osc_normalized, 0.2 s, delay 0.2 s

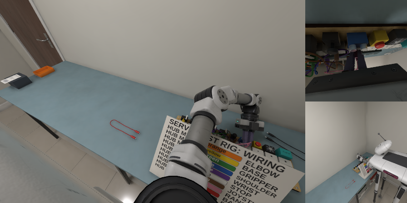R 710 -277 54, -68 -22 -70, 31 -95 0, 10. Base. Camera 242 36 642, 63 31 -71, 44 -90 0

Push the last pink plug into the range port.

[0.000, 0.000, 0.000, 0.000, 0.000, 0.000, 0.54, 0.000, 0.000, 0.000]
